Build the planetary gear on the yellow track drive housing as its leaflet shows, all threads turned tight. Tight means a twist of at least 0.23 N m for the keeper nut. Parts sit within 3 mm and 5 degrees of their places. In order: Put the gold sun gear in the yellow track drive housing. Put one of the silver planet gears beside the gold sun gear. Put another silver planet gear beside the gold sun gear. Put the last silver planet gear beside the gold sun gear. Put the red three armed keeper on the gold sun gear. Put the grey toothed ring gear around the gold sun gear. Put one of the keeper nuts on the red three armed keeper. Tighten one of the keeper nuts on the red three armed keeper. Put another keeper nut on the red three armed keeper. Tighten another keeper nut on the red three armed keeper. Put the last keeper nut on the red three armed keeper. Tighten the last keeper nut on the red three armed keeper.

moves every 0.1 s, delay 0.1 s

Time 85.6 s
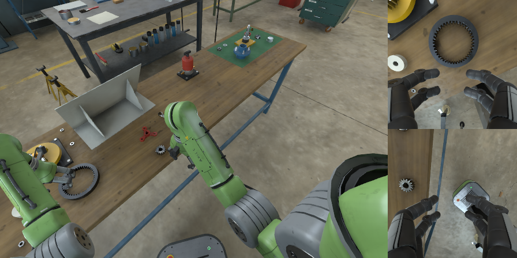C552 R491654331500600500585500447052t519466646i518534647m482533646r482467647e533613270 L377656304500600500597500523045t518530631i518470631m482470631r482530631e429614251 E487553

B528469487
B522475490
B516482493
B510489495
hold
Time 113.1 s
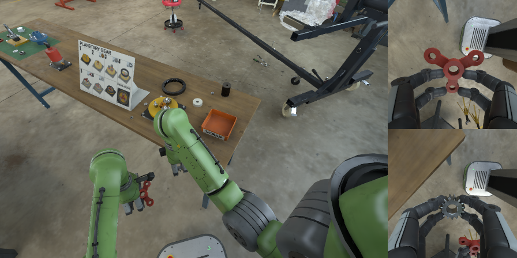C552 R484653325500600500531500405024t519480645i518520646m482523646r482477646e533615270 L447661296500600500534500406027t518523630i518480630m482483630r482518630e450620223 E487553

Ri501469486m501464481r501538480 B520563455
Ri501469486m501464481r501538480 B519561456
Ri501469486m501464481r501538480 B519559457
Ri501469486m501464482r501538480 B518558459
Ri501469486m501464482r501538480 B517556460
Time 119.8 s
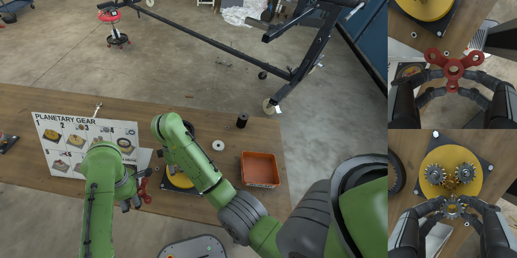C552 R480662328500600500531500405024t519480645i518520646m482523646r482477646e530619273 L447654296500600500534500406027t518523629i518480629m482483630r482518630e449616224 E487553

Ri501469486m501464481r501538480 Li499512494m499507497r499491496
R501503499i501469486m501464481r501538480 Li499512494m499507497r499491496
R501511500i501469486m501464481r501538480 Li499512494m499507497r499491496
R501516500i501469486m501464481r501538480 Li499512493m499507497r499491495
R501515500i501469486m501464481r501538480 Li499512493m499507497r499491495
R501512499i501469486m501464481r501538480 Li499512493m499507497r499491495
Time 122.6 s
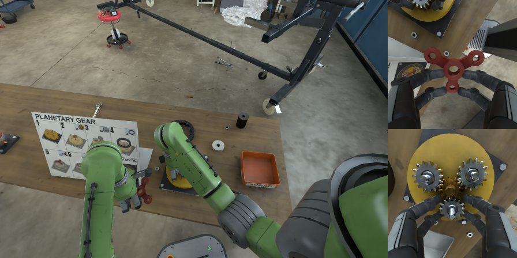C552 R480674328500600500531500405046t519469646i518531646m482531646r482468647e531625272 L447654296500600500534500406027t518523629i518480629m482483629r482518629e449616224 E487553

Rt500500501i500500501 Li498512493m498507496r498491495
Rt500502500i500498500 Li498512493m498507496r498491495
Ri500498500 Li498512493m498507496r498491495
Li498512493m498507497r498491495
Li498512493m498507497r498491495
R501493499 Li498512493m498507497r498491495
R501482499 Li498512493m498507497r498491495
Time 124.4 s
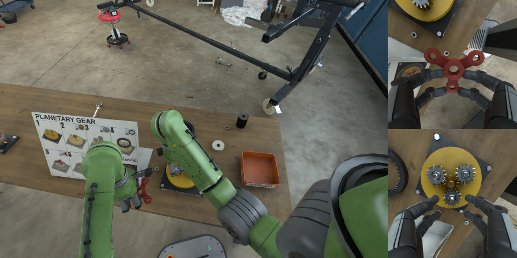C552 R481660328500600500531500405049t518468646i518532646m482532646r482467647e530618273 L447654296500600500534500406027t518523629i518480629m482483629r482518629e449616224 E487553

Rt500496501i500504501m500504501r500497501 Li498512493m498507497r498491495
Rt500479502i500521502m500522502r500479502 Li498512493m498507497r498491495
Rt500455496i500544496m500544496r500456496 Li498512493m498507497r498491495
R500499499t500442484i500559485m500559485r500441485 Li498512493m498507497r498491495
Rt500452479i500552480m500551480r500448480 Li498512493m498507496r498491495
Rm500532483 Li498512493m498507496r498491495
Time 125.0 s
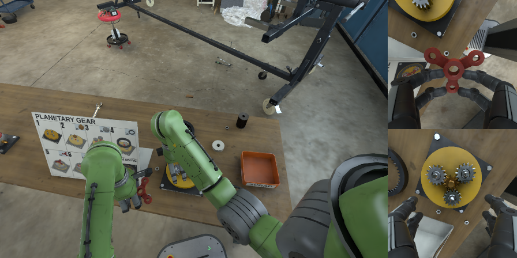C552 R480660328500600500531500405126t518417640i518580642m482580642r482420642e530618273 L447654296500600500534500406027t518523629i518480629m482483629r482518629e449616224 E487553

Li498512493m498507497r498491495
Rt500490492 Li498512493m498507497r498491495
Li498512493m498507497r498491495
Li498512493m498507497r498491495
Rt500501500i500499500m500499501r500501500 Li498512493m498507497r498491495
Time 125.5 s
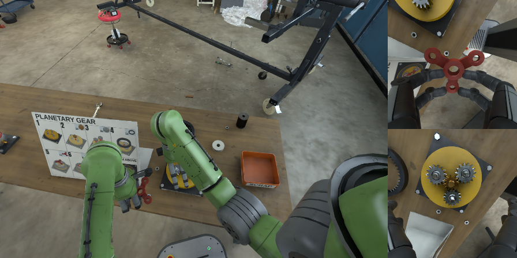C552 R480660328500600500531500405126t518399627i518602629m482600630r482398629e530618273 L447654296500600500534500406027t518523629i518480629m482483629r482518629e449616224 E487553

R501499507500499500500i500499501r500501501 Lt501494497i498512493m498507497r498491495
R501499519500498500500t500507504i500490507m500489507r500510507 Li498512493m498507497r498491495
R500500533500496500500t500503503i500497502m500498501r500503501 Li498512493m498507497r498491495
R500500543501494500500t500506505i500492506m500493505r500507505 Li498512493m498507497r498491495
R500499550501493501500t500499500i500502498m500503497r500497497 Li498512493m498507497r498491495
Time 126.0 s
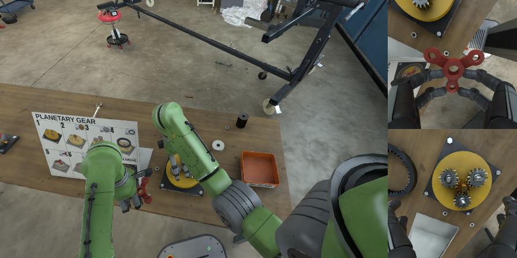C552 R480660341501600499537499407126t518404631i518596633m482595634r482404633e525616282 L447654297500600500534500406027t519523629i518480629m482483629r482518629e449616224 E487553

R501499552501494501500t500499500i500501499r500499499 Li498512493m498507497r498491495
R501499552501494500500 Li498512493m498507497r498491495
R501498551501493500500i500501499m500502499 Li498512493m498507497r498491495
R500499551502493501500 Li498512493m498507497r498491495
R500500552502493501500 Li498512493m498507497r498491495
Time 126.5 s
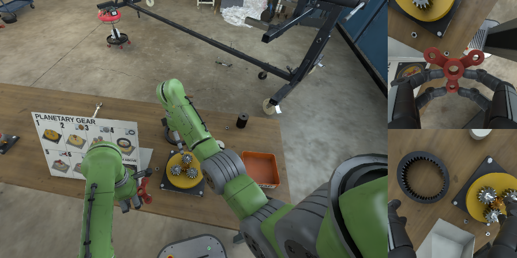C552 R480660368501600499548498412126t518403631i518597632m482596632r482403632e518608303 L447654296500600500534500406027t519523629i518480629m482483629r482518629e449616223 E487553

R501507548502494501500 Li498512493m498507497r498491495
R501516542502495501500 Li498512493m498507497r498491495
R501524528502496501500 Li498512493m498507497r498491495
R500525514 Li498512493m498507497r498491495
R500521504 Li498512493m498507497r498491495
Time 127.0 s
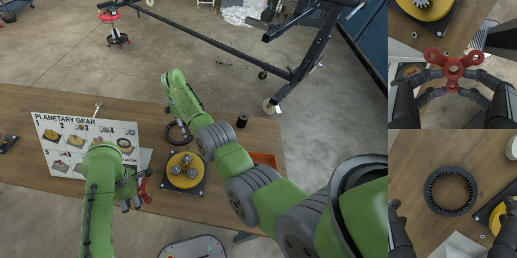C552 R480669386501600499555499417126t518403631i518597632m482597632r482403632e514601318 L447654296500600500534500406027t519523629i518480629m482483629r482518629e450616223 E487553

R500513500 Li498512493m498507497r498491495
R501507498 Li498512493m498507497r498491495
R501505498 Li498512493m498507497r498491495
Li498512493m498507497r498491495
Li498512493m498507497r498491495
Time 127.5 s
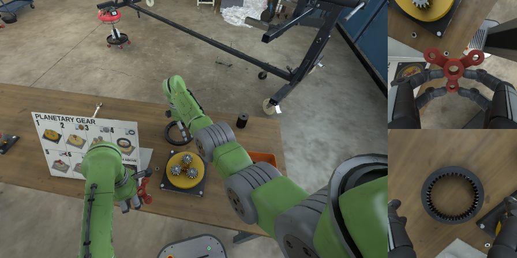C552 R480674387500600500555500416126t518403631i518597632m482597632r482403632e514603318 L447654296500600500534500406027t519523629i518480629m482483629r482518629e449616223 E487553

Li498512493m498507497r498491495
Li498512493m498507497r498491495
Li498512493m498507497r498491495
Li498512493m498507497r498491495
Li498512493m498507497r498491495
Li498512493m498507497r498491495
Li499512493m498507497r498491495
R501506499 Li499512493m498507497r499491495
R501516498 Li499512493m499507497r499491495
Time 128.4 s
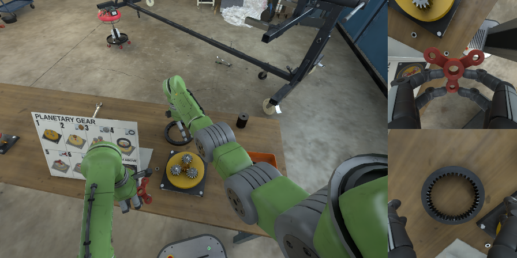C552 R480674387500600500555500416126t518403631i518597632m482597632r482403632e514604318 L447654296500600500534500406027t519523629i518480629m482483629r482518629e450616223 E487553

R501523498 Li499512493m499507497r499491495
R500523498500500500500 Li499512493m499507497r499491495
R500518499 Li499512493m499507497r499491495
R501513499 Li499512493m499507497r499491495
R501507499 Li499512493m499507497r499491495
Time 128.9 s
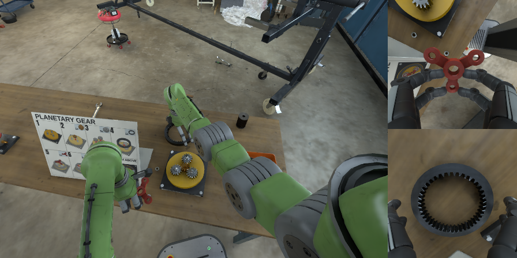C552 R480685387500600500555499416126t518403631i518597632m482597632r482403632e513604320 L447654296500600500534500406027t519523629i518480629m482483629r482518629e450616223 E487553

R501504498 Li499512493m499507497r499491495
Li499512493m499507497r499491495
R501500499 Li499512493m499507497r499491495
Li499512493m499507497r499491495
Li499512493m499507497r499491495
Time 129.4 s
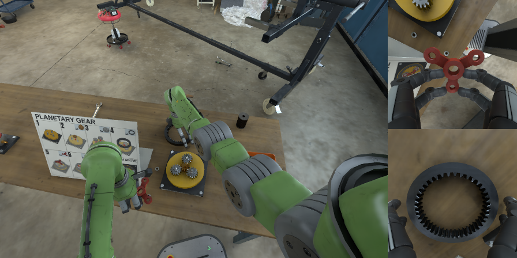C552 R480687387500600500555500416126t518403631i518597632m482597632r482403632e513604320 L447654296500600500534500406027t519523629i518480629m482483629r482518629e449616223 E487553

hold
R501499498
hold
Rt500503502i500499500m500499500r500501500
Rt500509506i500493504m500493504r500507504
Rt500514510i500487508m500488508r500512508
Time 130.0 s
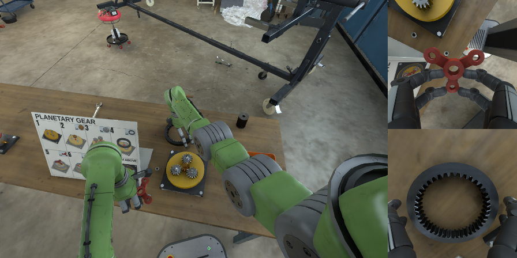C552 R480687387500600500555500416126t518406633i518595633m482595633r482406633e513605320 L447654296500600500534500406027t519523629i518480629m482483629r482518629e450616223 E487553

Rt500512509i500488509m500488509r500512509
Rt500509507i500488508m500489508r500512508
Rt500499500i500501500m500491506r500512508
Rt500505502i500488505m500487505r500510504
Rt500516505i500472509m500472509r500526508
Rt500528509i500455512m500455511r500543510
